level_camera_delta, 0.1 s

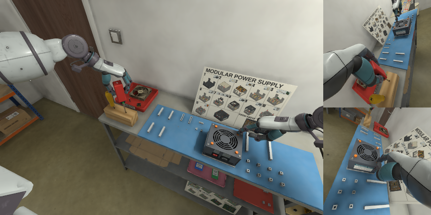R 442 555 336, 2 100 -4, -71 4 70, 0, tips 44 96 117, 41 141 147, 7 50 80. L -206 434 540, 2 100 -1, -95 1 -32, 36, tips 23 -29 153, 30 -86 154, 5 -85 154. Base. Head 20 46. Camera 1522, 0 71 70, 100 0 0

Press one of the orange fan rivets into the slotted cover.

R505511496496500496500t500500500i499496503m500499500 L500499502500500500485t503470491i500519495m501509497 B500500500
